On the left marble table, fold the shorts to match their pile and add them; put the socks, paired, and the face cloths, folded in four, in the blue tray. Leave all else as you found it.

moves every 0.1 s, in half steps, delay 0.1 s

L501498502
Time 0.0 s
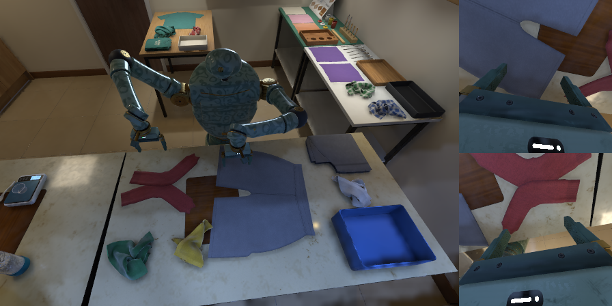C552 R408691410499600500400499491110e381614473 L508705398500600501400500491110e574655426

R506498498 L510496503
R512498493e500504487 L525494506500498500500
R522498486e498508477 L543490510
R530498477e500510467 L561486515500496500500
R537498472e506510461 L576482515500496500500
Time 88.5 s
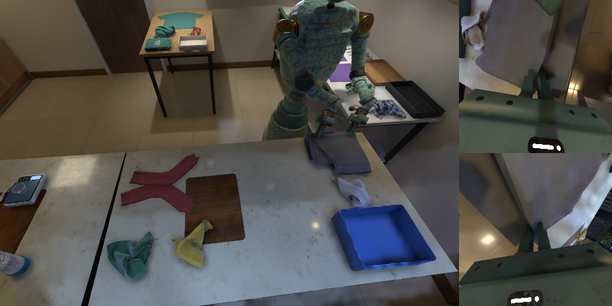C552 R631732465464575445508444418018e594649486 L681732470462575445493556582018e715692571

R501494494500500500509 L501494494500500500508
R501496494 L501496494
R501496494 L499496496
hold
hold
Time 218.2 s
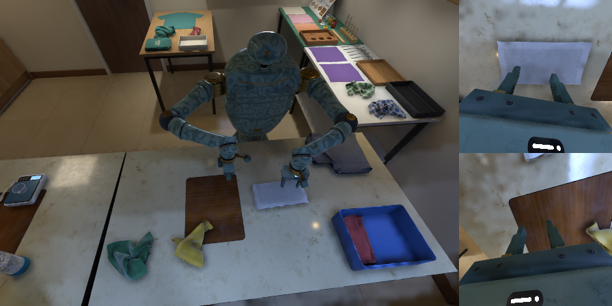C552 R496710388500600501509501400041e435654422 L570720376499600492400500506060e630660423

R457498532 L474498512500478500500
R470498523500500500500 L482498509498484501500
R484498512 L490500507
hold
hold
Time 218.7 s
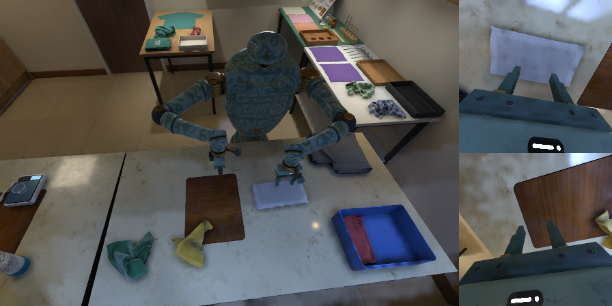C552 R487709395500600500509500400044e425654430 L565719379501600491400500491060e627659421

R501500502
hold
hold
hold
L499516498502500499500
L498536497504498499500
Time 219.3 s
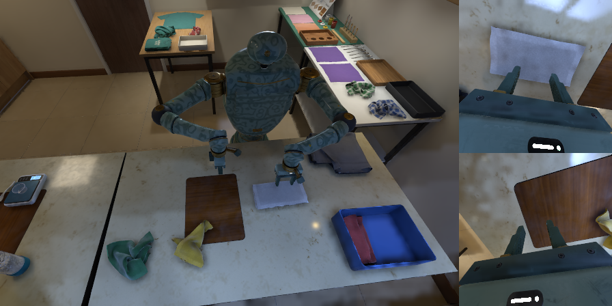C552 R487709395500600500509500400044e425654430 L565720379500600491400500491060e626659421

L498554497506496501500
L499562496506496501497
L499560496506498501500
L498552497507498502500
L499542498506498501500
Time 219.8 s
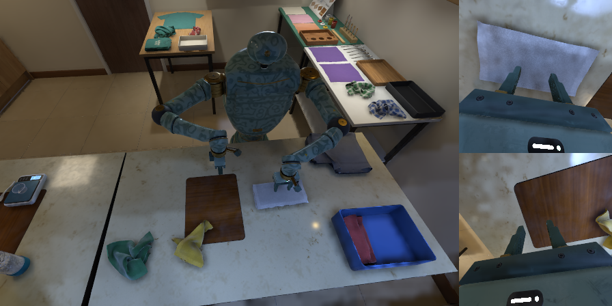C552 R487709395500600500509500400044e425654430 L565735377500600497401500489057e622668421

L498534501503498500500
L500526503
L501520502500500500500
L500512500
L500504500
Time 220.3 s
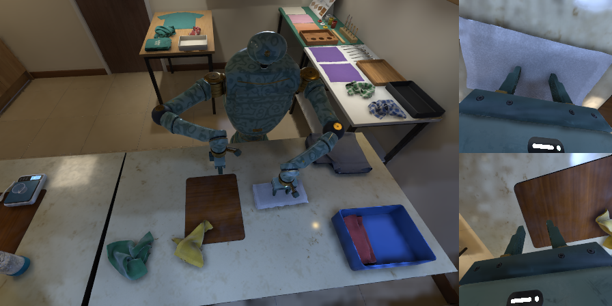C552 R487709395500600500509500400044e425654430 L565743377500600500401500488057e620673422

hold
hold
L500504500
L500506500500500500490
L501504502500500500490
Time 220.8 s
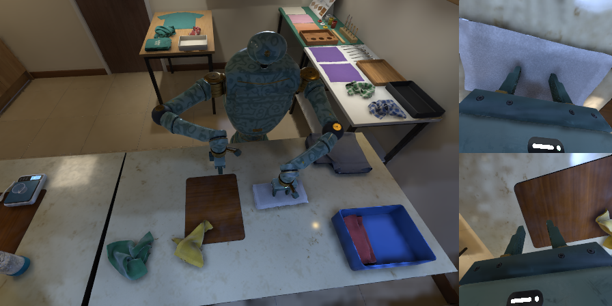C552 R487709395500600500509500400044e425654430 L564743377500600500401500488048e620673422

hold
hold
L500502503500500500492
hold
hold
L500504500500500500490
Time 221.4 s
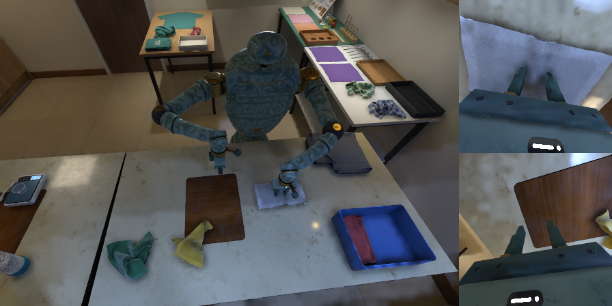C552 R487709395500600500509500400044e425654430 L564743377500600499401500488040e620673422

L500502500500500500490
L501502502500500500503
hold
hold
L501502502502500499490
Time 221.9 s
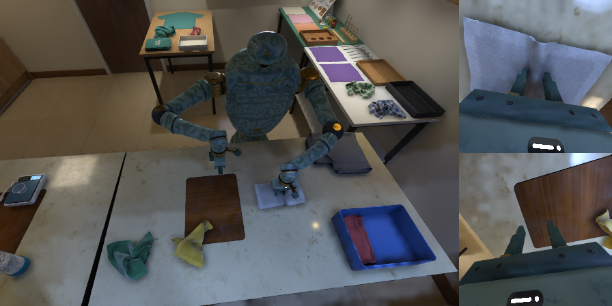C552 R487709395500600500509500400044e425654430 L564743377500600499401500488033e620673422

L501502502502500499490
hold
hold
L500502500500500500491
hold
hold
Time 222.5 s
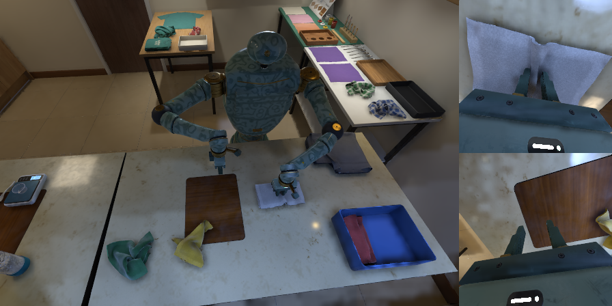C552 R487709395500600500509500400044e425654430 L564743377500600500401500487015e619673422

hold
L500504503500500500494
hold
hold
L500502503500500500495
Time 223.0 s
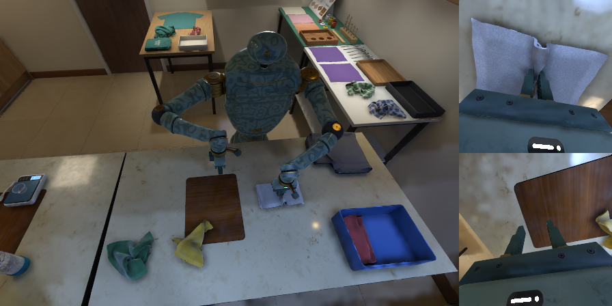C552 R487709395500600500509500400044e425654430 L564743377500600500401500487010e620673422

L500502503500500500495
hold
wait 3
L501496502
L501490502
L500480503
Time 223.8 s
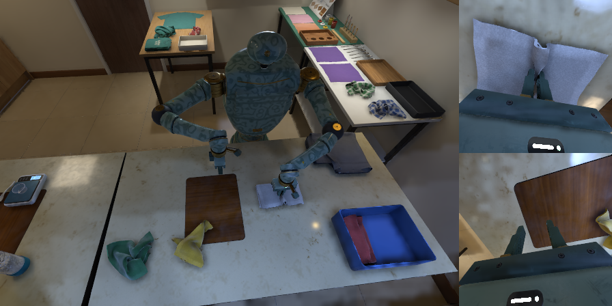C552 R487709395500600500509500400044e425654430 L565743377500600500401500487008e620672422

L498472501
L500470500
L500470500
L500470500
L501470502
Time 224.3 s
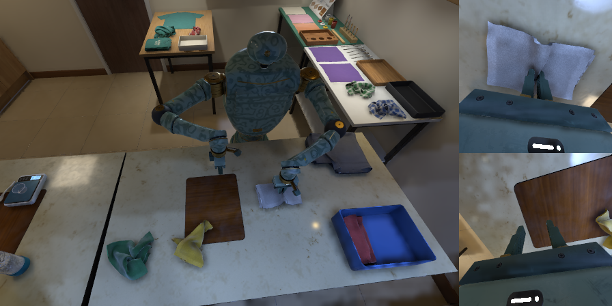C552 R487709395500600500509500400044e425654430 L564735377500600500401500487008e621668421

L500476503
L498482501
L500490500
hold
hold
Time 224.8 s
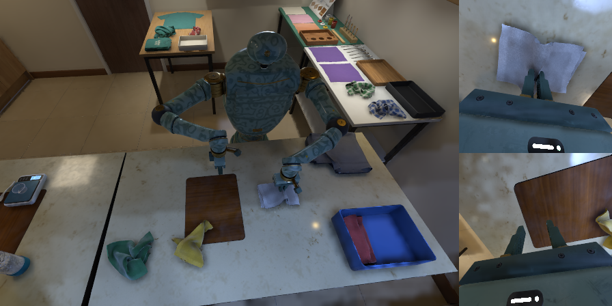C552 R487709395500600500509500400044e425654430 L564731377500600500401500487008e622666421

hold
L500508503
L500516503
L500524500
L500530500
L500534500
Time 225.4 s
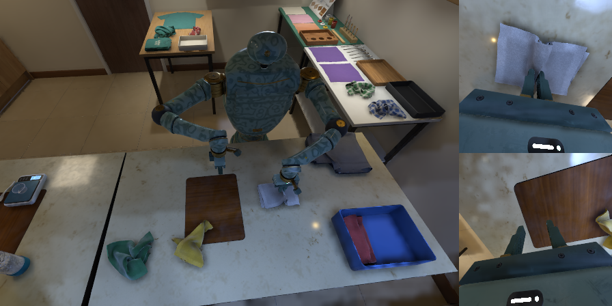C552 R487709395500600500509500400044e425654430 L564735377500600500401500487008e621669421

L501534502
L500528500
L500522500
hold
L500506503
